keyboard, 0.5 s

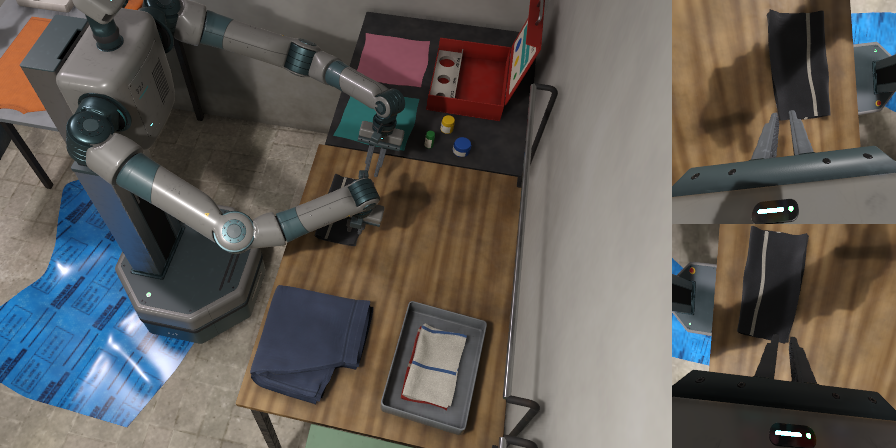R 22 1546 985, -7 97 23, 97 13 -22, 20. L 77 1546 1198, -17 97 -18, -97 -13 22, 20. Base. Camera 2436, -2 84 54, 100 2 0

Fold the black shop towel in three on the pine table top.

R> a1 r1 L> a1 r1
